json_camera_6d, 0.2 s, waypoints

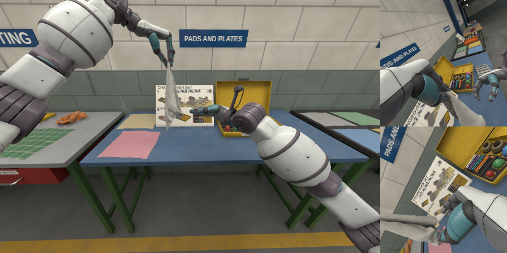R 29 -73 613, -94 -4 34, 34 -12 93, 47, tips 21 25 153, 30 92 155, 6 92 154. L -98 -286 574, 27 81 52, -82 48 -31, 0, tips 20 -51 153, 34 -61 155, 7 -62 155. Base. Camera 1301, 0 -88 -48
{"right": {"position": [0.029, -0.073, 0.613], "rotation": [0.001, -0.992, -0.124, 0.344, -0.116, 0.932], "gripper": 0.047, "thumb": [0.021, 0.025, 0.153], "index": [0.030, 0.092, 0.155], "middle": [0.006, 0.092, 0.154]}, "left": {"position": [-0.098, -0.286, 0.574], "rotation": [0.500, 0.346, -0.794, -0.823, 0.476, -0.310], "gripper": 0.000, "thumb": [0.020, -0.051, 0.153], "index": [0.034, -0.061, 0.155], "middle": [0.007, -0.062, 0.155]}, "base": [0.000, 0.000, 0.000]}

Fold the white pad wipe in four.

{"right": {"position": [0.022, -0.073, 0.611], "rotation": [0.006, -0.996, -0.090, 0.377, -0.081, 0.923], "gripper": 0.047, "thumb": [0.022, 0.024, 0.153], "index": [0.030, 0.092, 0.155], "middle": [0.006, 0.092, 0.154]}, "left": {"position": [-0.098, -0.289, 0.579], "rotation": [0.431, 0.367, -0.824, -0.862, 0.437, -0.256], "gripper": 0.000, "thumb": [0.025, -0.079, 0.142], "index": [0.028, -0.043, 0.147], "middle": [0.007, -0.052, 0.150]}, "base": [0.000, 0.000, 0.000]}
